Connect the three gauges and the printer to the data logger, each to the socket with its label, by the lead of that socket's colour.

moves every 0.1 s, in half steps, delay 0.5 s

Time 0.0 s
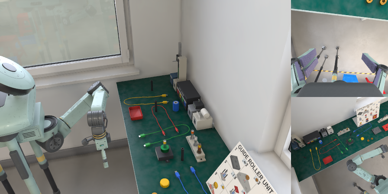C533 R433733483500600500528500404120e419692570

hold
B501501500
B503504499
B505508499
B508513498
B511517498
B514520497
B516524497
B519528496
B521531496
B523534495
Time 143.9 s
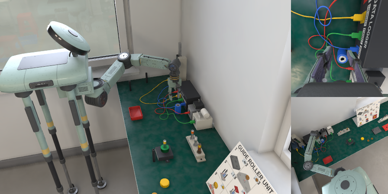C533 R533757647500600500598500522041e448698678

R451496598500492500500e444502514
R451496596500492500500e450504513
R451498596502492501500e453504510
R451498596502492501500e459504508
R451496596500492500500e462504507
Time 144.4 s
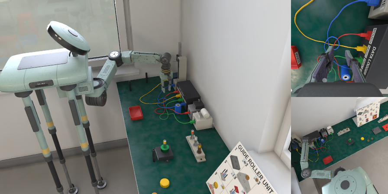C533 R521756671500600500596500528034e431698686

R452496593500494500500e466506506
R451498596500494500500e472506504
R452498593500492500500e478504502
R452496593502492501500
R451494596502494501500
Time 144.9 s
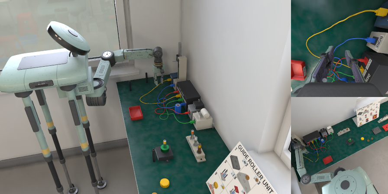C533 R508755697500600500594500534034e418699689

R452496593502494499500
R455498588e499508502
R463498571500496500500e506502500
R474498553e510500499
R486500529
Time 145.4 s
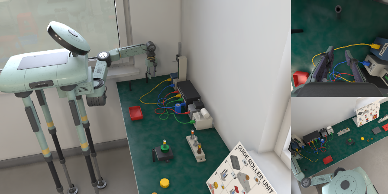C533 R495755722500600499591500541034e411701690

R496500509
hold
hold
hold
hold
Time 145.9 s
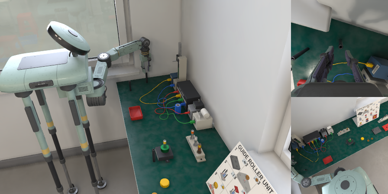C533 R484754743500600499590500544034e411703690

R502516501
R503532503
R503544503
R502546501
R502540501502500499500
R500530500
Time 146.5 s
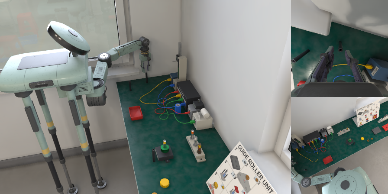C533 R484754744500600499590500544034e412703690

hold
R500504500
hold
hold
R500500500500500500476
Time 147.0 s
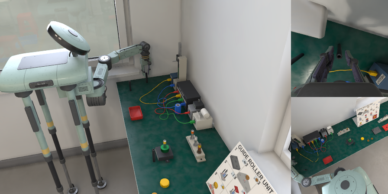C533 R485765744500600500590500544034e411708692

hold
hold
hold
hold
hold
hold
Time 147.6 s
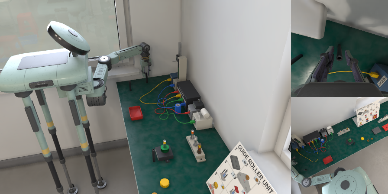C533 R485766744500600500590500544031e411709692

R500500500500500500496
R500500500500500500505
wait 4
R501484489
R505472476e491480496
R510470449e484470496
R514480427
R518490411
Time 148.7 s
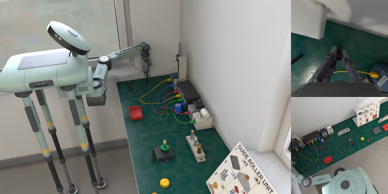C533 R485766744500600500590500544013e411709692

R519500409
R518510413e485494498
R514520427e494498500
R508524456e496504501
R506526477498500501500
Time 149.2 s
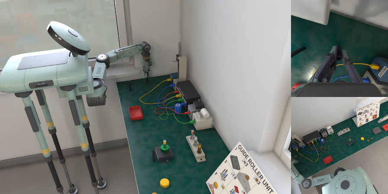C533 R487761735500600501590499544013e407704691

R502516493
hold
hold
R500500500500500500520
hold
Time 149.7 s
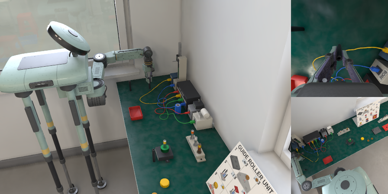C533 R490764715500600501590500544013e403704691

hold
hold
hold
hold
hold
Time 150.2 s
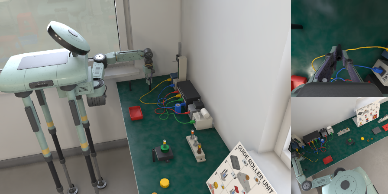C533 R491766714500600500590500544015e403705691

hold
hold
hold
hold
R500476500
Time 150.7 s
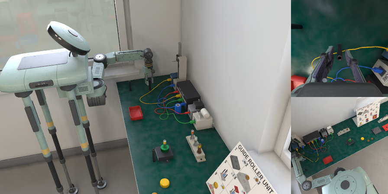C533 R491766714500600500590500544033e403705691

R498448501
R492416500500504500500
R479404500500510500500e488454487
R444424500500514500500e454458484
R408458500500518500500e418478484
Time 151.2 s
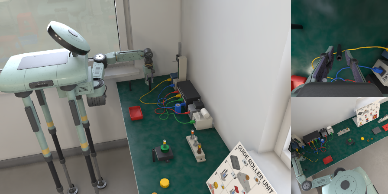C533 R491766714500600500590500544034e403705691

R386484502498520501500e397496482
R384500501498520501500e396506478
R384516501498518501500e395516475
R394528500500516500500e407522473
R421540500499512502500
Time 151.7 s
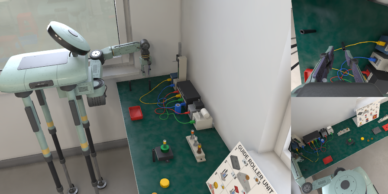C533 R483746714500600501593500537034e399696688

R450544500499508502500
R479530500
R494512500
hold
hold
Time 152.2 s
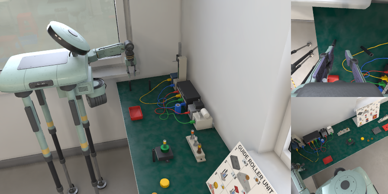C533 R454749714501600501598499521034e372698682

R501516502
R502534501
R502546501
R502546501e497518503
R500538500e496512501
R500528500
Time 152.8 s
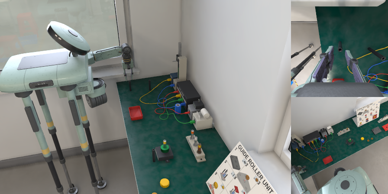C533 R450754714500600500598500519034e367701681

R500516500
hold
hold
hold
R500500500500500500476
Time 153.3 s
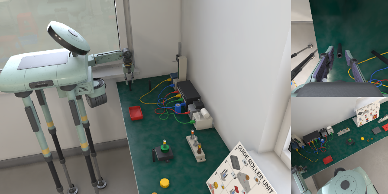C533 R450764715500600500598500519034e366706682

hold
hold
hold
hold
hold
hold
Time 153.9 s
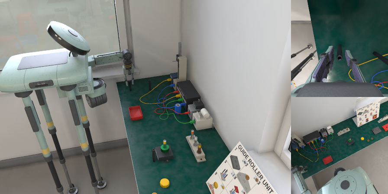C533 R450766715500600500598500519032e366707682

hold
hold
hold
R500476500
R503456495
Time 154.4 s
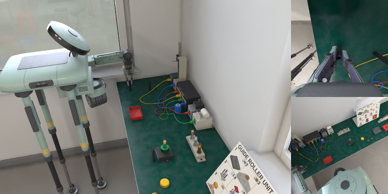C533 R450766715500600500598500519014e366707682

R519450473
R539460449e521468502
R554476428500500500500
R561492417
R564498412e544488514
R565500414e548484513
R564500412e558484514
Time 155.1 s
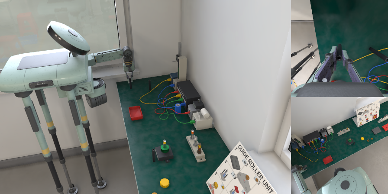C533 R453758711500600500598500519014e367704682

R565502414e560484514
R565500414
R564500412
R564500412
R565500414e582484503
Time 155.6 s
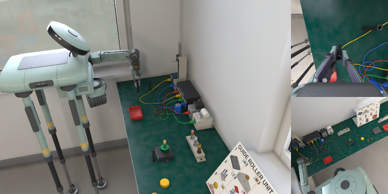C533 R469756689500600500598500519014e377698685

R563500415e585502506
R564500412e594520508
R563502415
R561506417
R551524433
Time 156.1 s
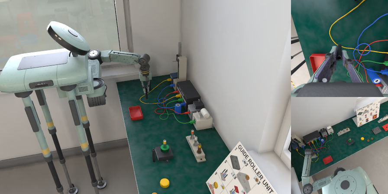C533 R486756667499600500598500519014e396695688

R537542454
R518548476
R506538492
R500522500
hold
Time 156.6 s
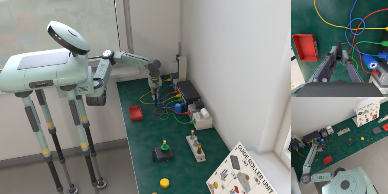C533 R502757644499600500598501519014e421696687

hold
R498500501500500500520
hold
hold
hold
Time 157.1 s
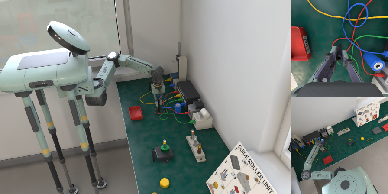C533 R506766640500600500598500519014e429700687

hold
hold
hold
hold
hold
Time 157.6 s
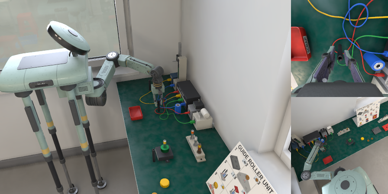C533 R505766640500600500598500519031e428700687

hold
hold
hold
hold
R500478500e498482494
